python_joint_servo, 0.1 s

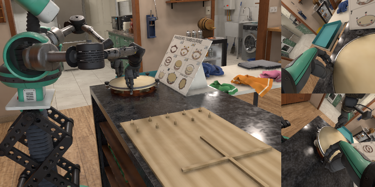R joints 99 42 -98 98 120 -56 -50, 460 -36 66, 1 3 -100, -8 100 3, 16, tips 15 31 124, 24 61 125, 6 63 125, -10 40 63, -21 39 56. L joints 123 50 -123 124 69 -97 133, 435 239 66, 1 3 -100, -47 -88 -3, 18, tips 16 -30 124, 24 -64 125, 6 -64 124, -10 -40 60, -21 -40 55. Torso joints 280. Base. Camera 258 -1365 444, 18 94 -30, 98 -20 -6
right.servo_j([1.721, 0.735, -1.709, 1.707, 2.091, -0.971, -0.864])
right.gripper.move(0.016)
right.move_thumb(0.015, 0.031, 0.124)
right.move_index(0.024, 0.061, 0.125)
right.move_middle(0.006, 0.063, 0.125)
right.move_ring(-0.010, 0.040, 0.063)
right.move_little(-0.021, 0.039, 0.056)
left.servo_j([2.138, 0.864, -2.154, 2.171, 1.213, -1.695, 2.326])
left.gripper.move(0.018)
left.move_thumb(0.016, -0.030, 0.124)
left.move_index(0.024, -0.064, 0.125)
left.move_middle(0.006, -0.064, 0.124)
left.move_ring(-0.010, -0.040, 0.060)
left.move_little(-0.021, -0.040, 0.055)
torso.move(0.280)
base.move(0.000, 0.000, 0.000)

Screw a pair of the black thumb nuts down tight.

right.servo_j([1.877, 0.802, -1.893, 1.897, 1.831, -0.700, -0.284])
right.gripper.move(0.001)
right.move_thumb(0.017, 0.043, 0.120)
right.move_index(0.022, 0.053, 0.123)
right.move_middle(0.006, 0.055, 0.122)
right.move_ring(-0.010, 0.040, 0.061)
right.move_little(-0.021, 0.039, 0.054)
left.servo_j([2.156, 1.041, -2.173, 2.299, 1.002, -1.521, 1.961])
left.gripper.move(0.003)
left.move_thumb(0.016, -0.040, 0.121)
left.move_index(0.023, -0.059, 0.124)
left.move_middle(0.006, -0.061, 0.123)
left.move_ring(-0.010, -0.040, 0.059)
left.move_little(-0.021, -0.040, 0.053)
torso.move(0.281)
